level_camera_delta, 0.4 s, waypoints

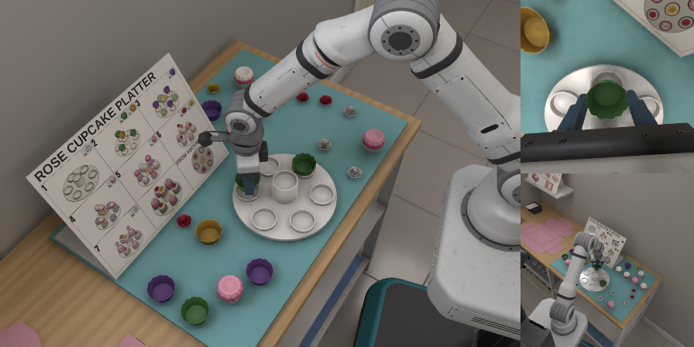R -39 1016 748, 0 100 1, -9 -1 100, 56. Camera 1096, -1 80 60, 100 1 0

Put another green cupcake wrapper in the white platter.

R500504500500500500496
